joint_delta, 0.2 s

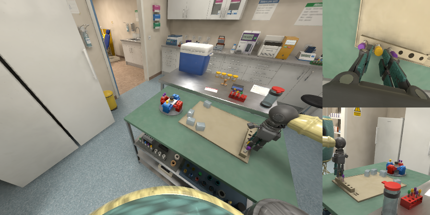R joints 85 114 92 131 89 87 -19, 359 -606 92, -1 -1 -100, 59 -81 0, 28. Torso joints 648. Base. Head -12 40. Camera 134 -18 647, 75 -15 -64, -20 -98 0

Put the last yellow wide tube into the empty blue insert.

B500500500 E500500
